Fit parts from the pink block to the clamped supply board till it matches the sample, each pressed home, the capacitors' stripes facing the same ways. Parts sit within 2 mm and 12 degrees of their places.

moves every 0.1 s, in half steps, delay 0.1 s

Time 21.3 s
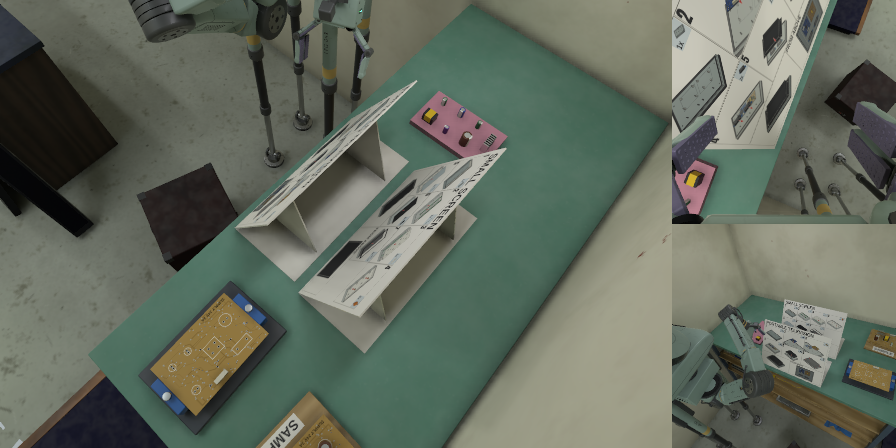C567 R501670410488590457407505536120e425641414

hold
R500494500
R500484500e500484500
R500474500e500472500
R500474500e498470499
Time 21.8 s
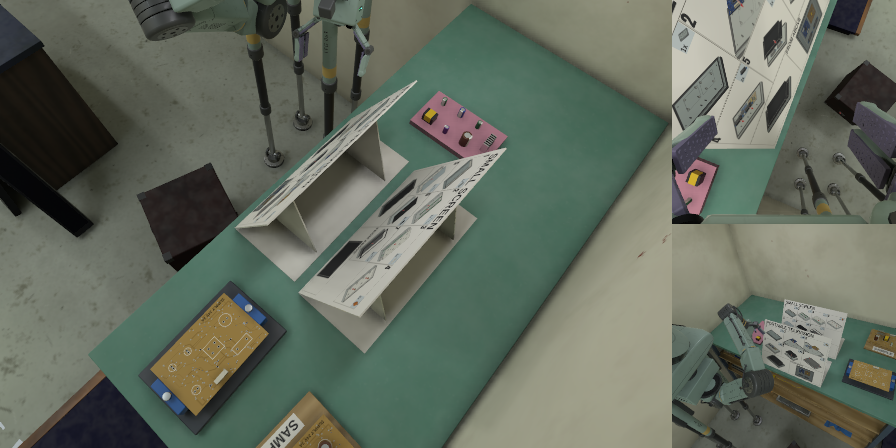C567 R501667410488590457407505536120e425638414

R500486500
hold
hold
hold
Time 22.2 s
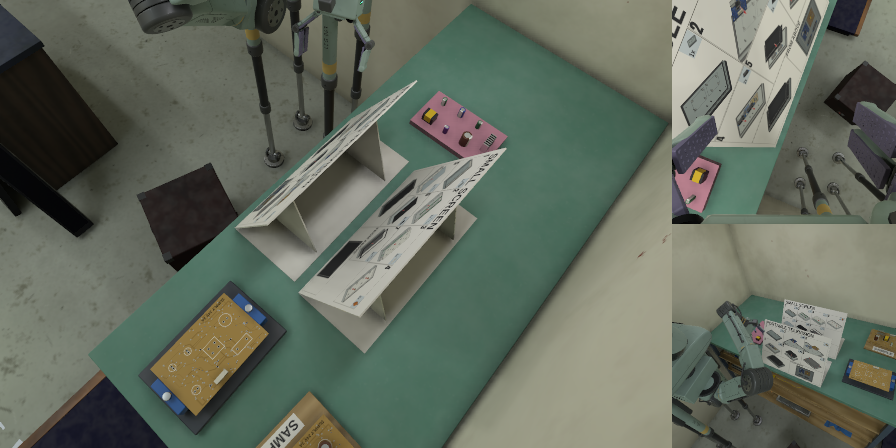C567 R501666410488590457407505536120e425636414

hold
R516508514503502499500e519500491
R535518529505504498500e544500480
R558526546508506497500e570502470
R573530557511510496500e591504469
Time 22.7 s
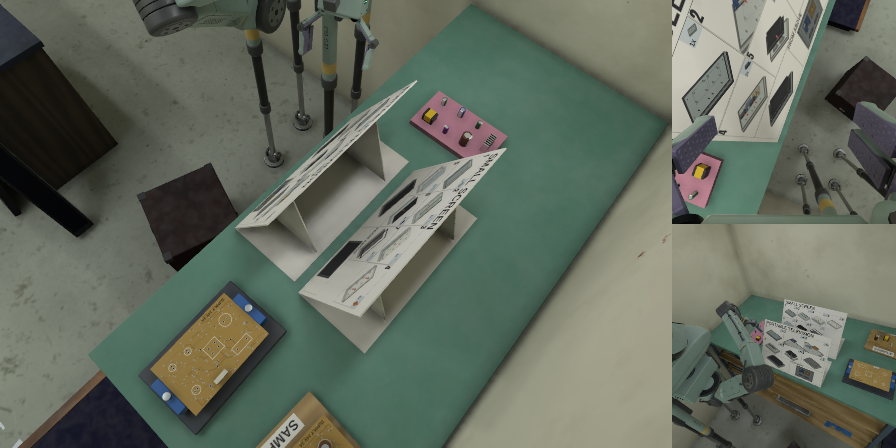C567 R506668414488591460407505538120e433636411

R582536566512512497500e605504472
R585536565512510497500e604506479
R587536559513510495500e602508487
R591534552513510495500e597508493
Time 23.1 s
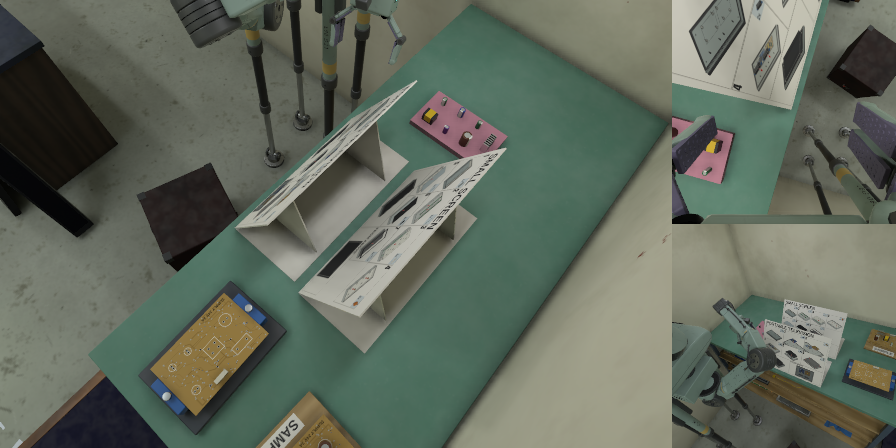C567 R524675427487594468411503545120e455637406

R598534540511512494500e600514497
R602530526509512495500e607534491
R606528508509512495500e603540496
R607524491506510496500e591528508
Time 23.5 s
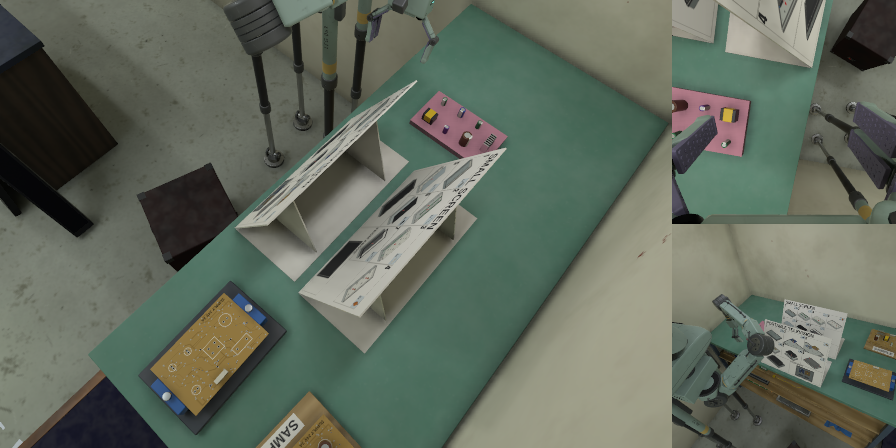C567 R544682435487596477415501553120e478642406

R605518472503510497500e578518517
R600512457501510498500e573516522
R600508444500508500500e573520524
R595506440498508499500e571520528
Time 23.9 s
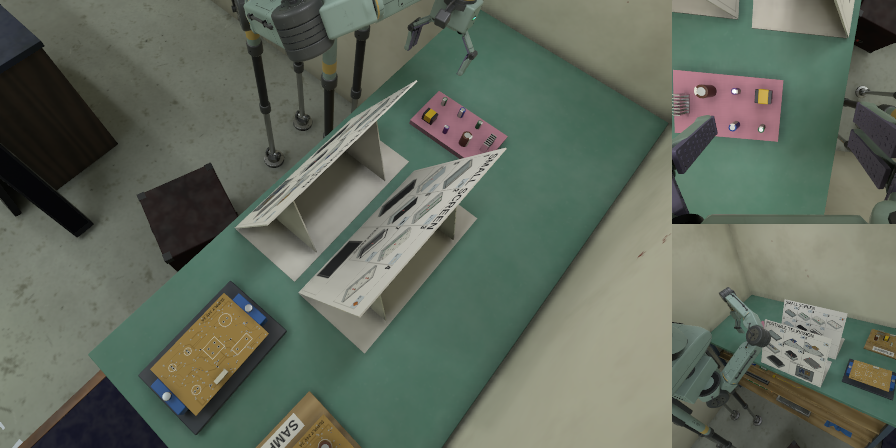C567 R566685429485597481420500560120e495646411

R593504439498508499500e572520535
R588504441498508499500e571520541
R570504451496506498500e558510541
R549502465e540506533
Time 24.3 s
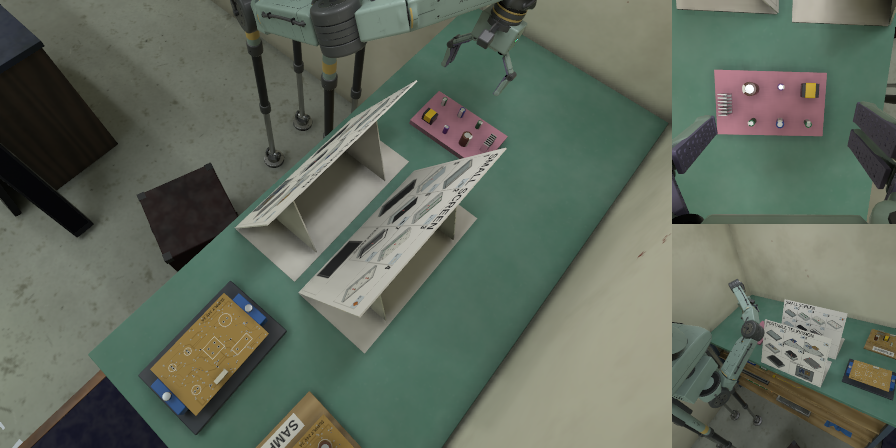C567 R585686417483597482424499565120e510650419

R525500478e519504515
R509500489498500499500e505502504
hold
R499500497
